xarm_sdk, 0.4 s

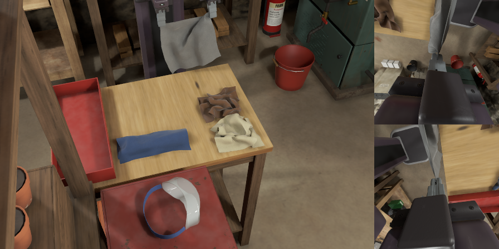R 341 -72 1043, -4 1 -100, 100 0 -4, 2. L 343 132 1046, -4 12 -99, -100 0 4, 2. Base. Camera 1631 -274 1874, -66 15 -74, 25 97 -3
right.set_servo_cartesian([341.0, -72.2, 1043.2, -177.6, -0.5, 90.1])
right.set_gripper_position(17)
left.set_servo_cartesian([342.9, 131.9, 1045.6, 177.8, 6.8, -90.3])
left.set_gripper_position(19)
base.move(0.0, 0.0, 0.0)

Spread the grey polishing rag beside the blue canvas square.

right.set_servo_cartesian([329.6, -98.4, 1053.0, -177.5, -0.1, 90.2])
right.set_gripper_position(26)
left.set_servo_cartesian([331.3, 107.1, 1054.8, 177.8, 8.0, -90.3])
left.set_gripper_position(27)
base.move(0.1, -0.1, 0.0)
